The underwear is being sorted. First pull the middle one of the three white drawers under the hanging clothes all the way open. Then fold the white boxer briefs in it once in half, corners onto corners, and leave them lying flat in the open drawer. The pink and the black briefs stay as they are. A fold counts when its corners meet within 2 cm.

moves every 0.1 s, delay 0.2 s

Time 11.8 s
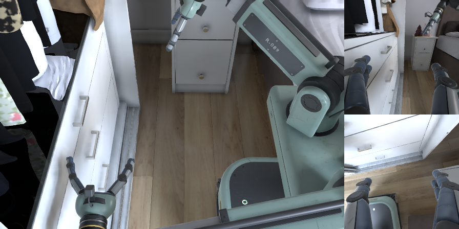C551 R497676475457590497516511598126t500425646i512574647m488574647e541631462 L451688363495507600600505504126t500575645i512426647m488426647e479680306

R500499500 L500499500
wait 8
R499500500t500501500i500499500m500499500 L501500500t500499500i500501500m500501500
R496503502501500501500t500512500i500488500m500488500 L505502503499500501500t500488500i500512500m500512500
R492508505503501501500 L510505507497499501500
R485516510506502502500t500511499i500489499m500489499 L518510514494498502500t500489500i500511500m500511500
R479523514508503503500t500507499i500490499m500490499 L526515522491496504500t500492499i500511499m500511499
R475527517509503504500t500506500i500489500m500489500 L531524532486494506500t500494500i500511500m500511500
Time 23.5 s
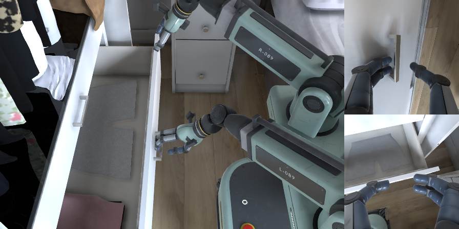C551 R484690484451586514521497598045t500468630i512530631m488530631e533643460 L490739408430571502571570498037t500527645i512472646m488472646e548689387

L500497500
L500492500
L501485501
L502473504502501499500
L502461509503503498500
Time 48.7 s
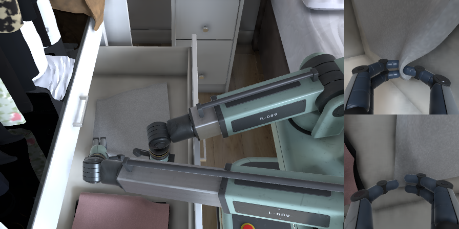C551 R486755393499600508515493599019t500481630i512517631m488516631e511688393 L434754413487572569501569428004t500511629i512489630m488490631e465704364

R499498501500501501500
hold
hold
R499498500501500500500
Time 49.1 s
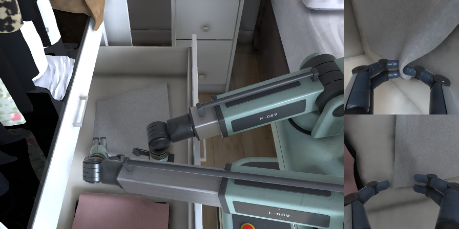C551 R486754394498600508516492598045t500468630i512530630m488530630e510687393 L434754413487572569501569428004t500511629i512489630m488490631e465704364

hold
hold
hold
R499503500
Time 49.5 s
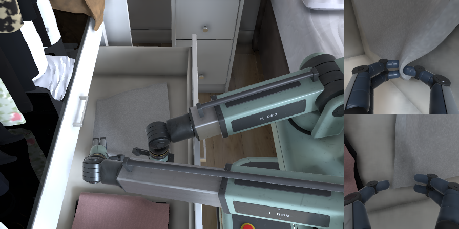C551 R485754394498600509516492598045t500468630i512531630m488531630e510687393 L434754413487572569501569428004t500511629i512489630m488490631e465704364

R498507501500501500500
R497512502
R497515502
R498514502
R499511501500500501500
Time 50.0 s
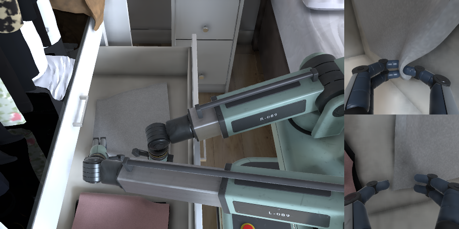C551 R485756394498600509517492598045t500468630i512531630m488531630e510689393 L434754413487572569501569428004t500511629i512489630m488490631e465704364

hold
hold
hold
R500500500
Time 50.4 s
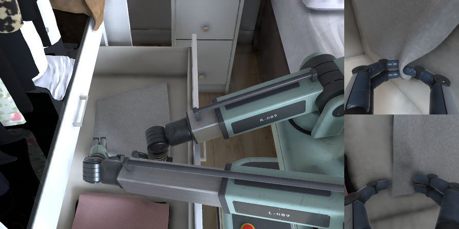C551 R484760394498600509517492598045t500468630i512531630m488531630e509692393 L434754413487572569501569428004t500511629i512489630m488490631e465704364

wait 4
R500500500
R500502500
R500503500
R500503500
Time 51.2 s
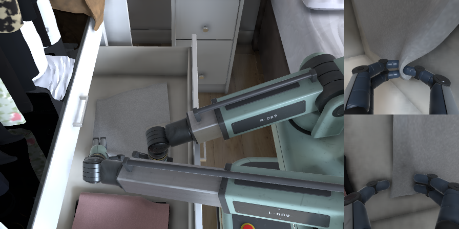C551 R484761395498600509517492598045t500468630i512531630m488531630e509692393 L434754413487572569501569428004t500511629i512489630m488490631e465704364

R500504500
hold
hold
Rt500499501m500499501
hold
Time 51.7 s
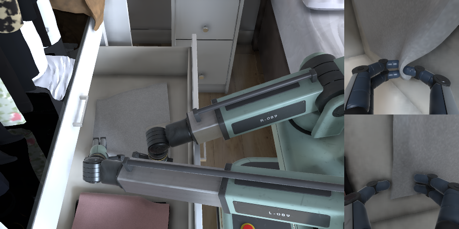C551 R484761394497600508517492598045t500469629i512531630m488531630e509693393 L434754413487572569501569428004t500511629i512489630m488490631e465704364

hold
Rt500512501i500488500m500489500
Rm500488500
Ri500489500
Rt500500499i500500499m500499500
Rt500502499i500499499m500498500
Rt500504498i500497498m500497499
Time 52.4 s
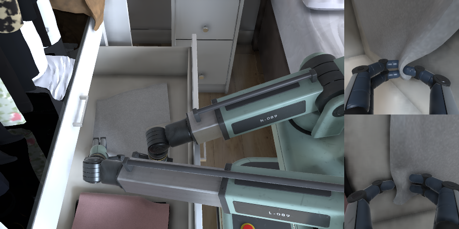C551 R484761394497600508517492598025t500479629i512521630m488521630e509693393 L434754413487572569501569428004t500511629i512489630m488490631e465704364

hold
Rt500505499i500495499m500495500
Rt500504499i500496499m500496500
Rt500504499i500496499m500496500
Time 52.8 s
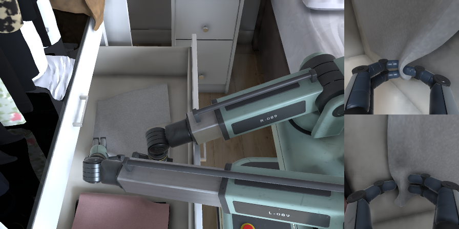C551 R484762395498600509517492598020t500482627i512519629m488519628e509693393 L434754413487572569501569428004t500511629i512489630m488490631e465704364

Ri500497500m500497500
Rt500502500m500498501
Rt500500501i500499501
Rt500500501
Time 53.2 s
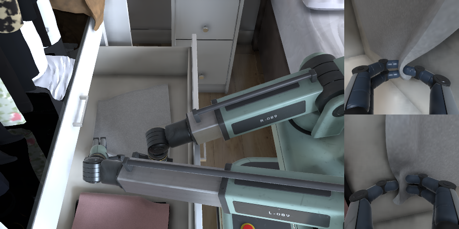C551 R484762395498600509517492598012t500486626i512515628m488515627e509693393 L434754413487572569501569428004t500511629i512489630m488490631e465704364

Rt500503500i500497500m500497501
R500502499t500505498i500496499m500496500
Ri500496499m500495500
Rt500504499i500496500
R501502500i500497500m500496500
Rt500503500i500497500m500496500
Rt500504499m500495500
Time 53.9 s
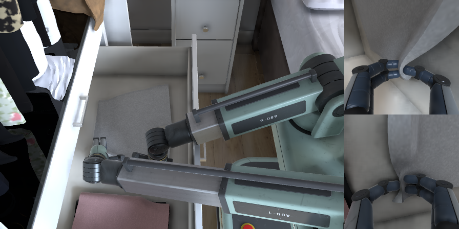C551 R484762394498600509517492598005t500489626i512511628m488512628e509694393 L434754413487572569501569428004t500511629i512489630m488490631e465704364

Ri500497500
hold
Ri500496499m500495499
Rt500504498
hold
R500499500t500504499i500497499
R500497499
R500493499t500503499m500496499
R501487499i500497499m500496499
R500483499
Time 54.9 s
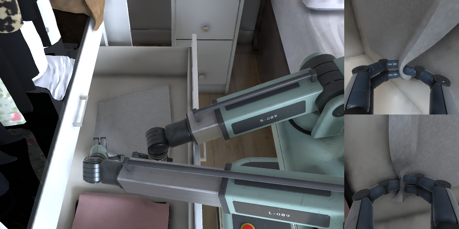C551 R484762395498600509517492598003t500490627i512510629m488511629e509693393 L434754413487572569501569428004t500511629i512489630m488490631e465704364

R500483500
R500488500
R500493500
hold
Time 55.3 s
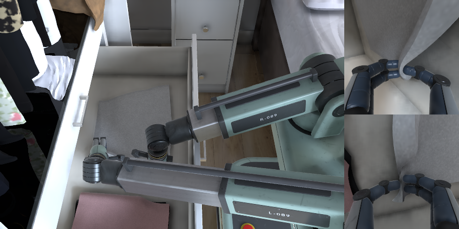C551 R484757394498600509517492598003t500490628i512510630m488511630e509690393 L434754413487572569501569428004t500511629i512489630m488490631e465704364

hold
hold
R501497498499500499500 L500498498
R502495495497499499500t500503499 L500496495499499501500
R503491489494499499500 L501493489498499502500
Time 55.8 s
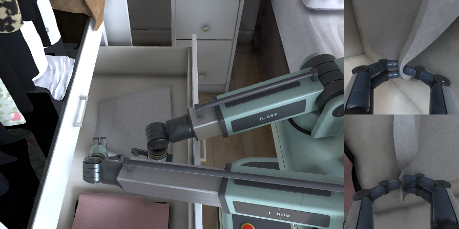C551 R484756394498600509517492598003t500490628i512510630m488511630e510688393 L434754413487572569501569428004t500511629i512489630m488490631e465704364

R503487484491498498500 L501491484498498503500
R504483478488497497500 L502488478497498504500
R505479474486497497500 L502486474496497505500
R507477472486496497500 L502484470496497506500
